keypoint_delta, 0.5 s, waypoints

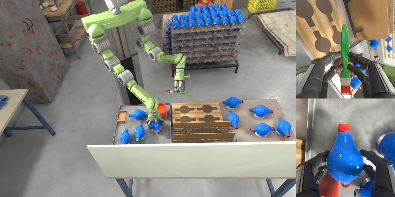R -104 1343 964, 0 100 0, -97 0 -26, 73, tips 19 -46 146, 18 43 147, -18 43 147, -18 -46 147. L 107 1163 1134, -9 81 -58, -42 -56 -71, 12, tips 18 12 146, 18 -16 146, -18 -11 145, -18 11 145. Base. Camera 1396, -9 73 68, 99 12 0

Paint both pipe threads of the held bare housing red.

R488455495526499501473499497t500486500i500516500m500516500r500486500 L500500500505506509495493492t500468480i500546467m500544467r500458469 B500500500
